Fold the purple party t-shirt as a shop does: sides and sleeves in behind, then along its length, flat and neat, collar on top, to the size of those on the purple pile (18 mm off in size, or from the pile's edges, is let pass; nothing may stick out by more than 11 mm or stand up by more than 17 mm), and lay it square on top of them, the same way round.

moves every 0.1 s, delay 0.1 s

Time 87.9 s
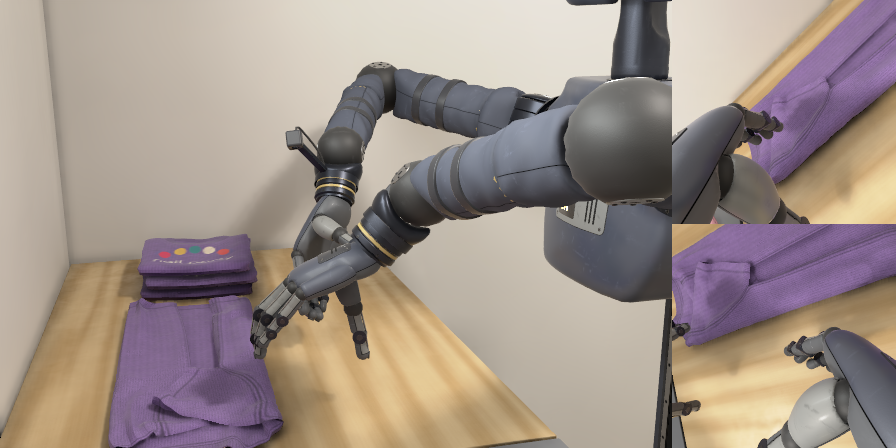C513 R497577503536540416435575508096t515488623i521606624m504607625r487607621l472605602e517521618 L490586465489599499599511504096t515512623i521394624m504393625r487393622l472395602e552518395

R499461473472523461500e498511501
R491459478472524458500e498509499
R483460483473525456500
R476463489473526455500
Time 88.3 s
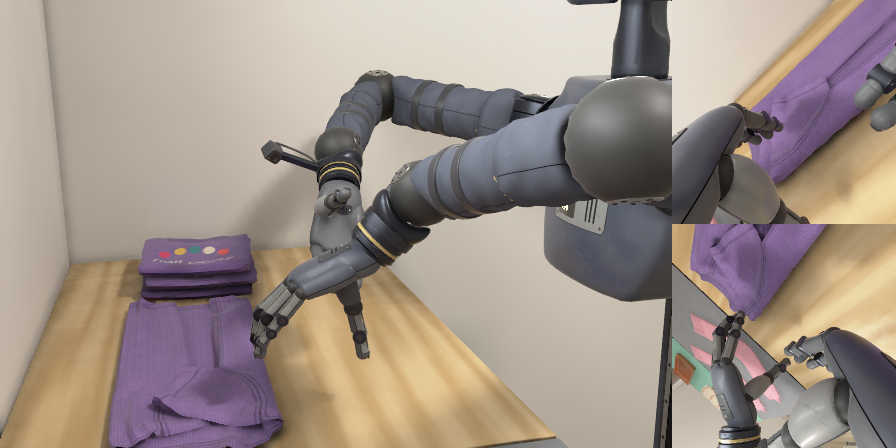C513 R496558491511487401487598485096t515488623i521606624m504607625r487607621l472605602e516524617 L490586465489599499599511504096t515512623i521394624m504393625r487393622l472395602e552518395

R470468496474526453500
R465474502474526452500
R462482508474526451500
R461492512475526451500e499512501
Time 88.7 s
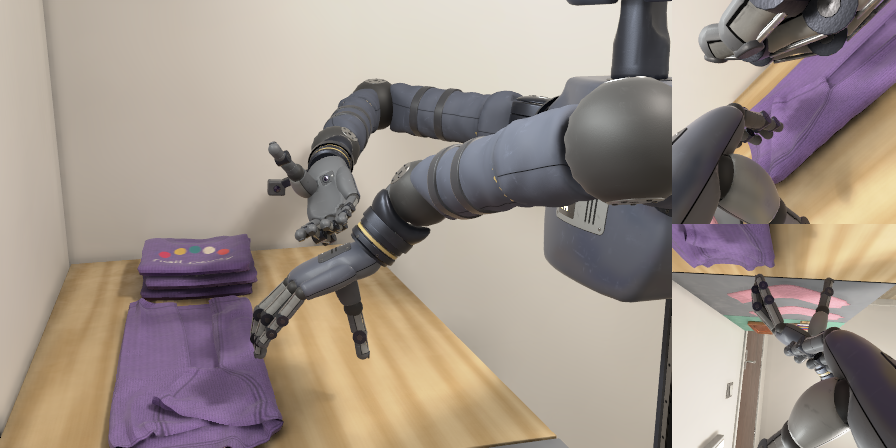C513 R481543489454463419537575445096t515488623i521606624m504607625r487607621l472605602e515528617 L490586465489599499599511504096t515512623i521394624m504393625r487393622l472395602e552518395

R461500515476526453500e498512499
R464508515480525458500e496511496
R469515515484525462500e494509492
R475523516488525464500e494506492 Le499498501
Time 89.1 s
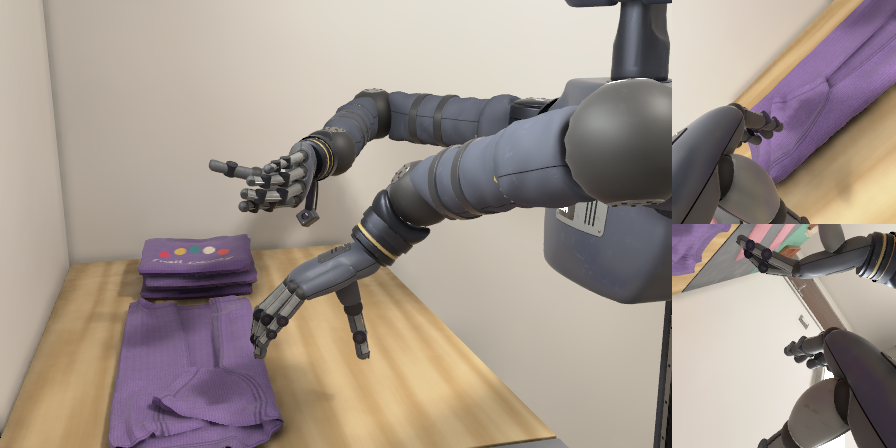C513 R462543496411491456542519411096t515488623i521606624m504607625r487607621l472605602e514533616 L490585465489599499599511504096t515512623i521394624m504393625r487393622l472395602e553518395

R482530517491525466500e493506492
R488532519494523467500e495507493
R492527521495521469500e497505496
R495522523496518472500e500506500
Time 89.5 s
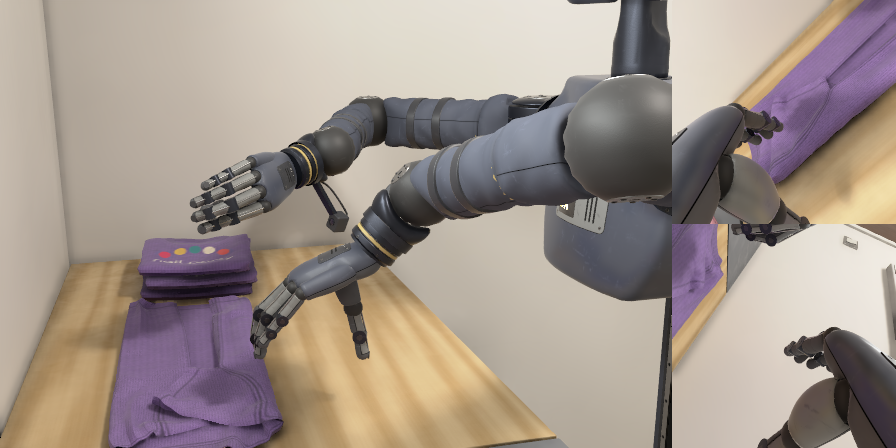C513 R453556505407536488509491401096t515488623i521606624m504607625r487607621l472605602e511536612 L490586465489599499599511504096t515512623i521394624m504393625r487393622l472395602e552517395

R498517523496515474500e502508502
R501514522496513475500e503507504
R505513520496511476500e503506503
R509511517497509477500e503505504
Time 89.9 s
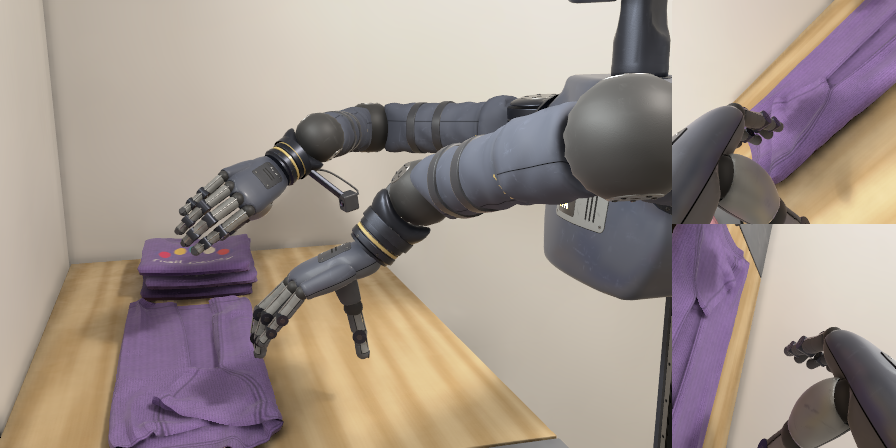C513 R453566515428570505481488403096t515488623i521606624m504607625r487607621l472605602e512539613 L490585465489599499599511504096t515512623i521394624m504393625r487393622l472395602e552517395

R512509514497507478500e503504504
R514507512497506480500e503503504
R515504509497504481500e503504504
R515502508497503483500e502503502
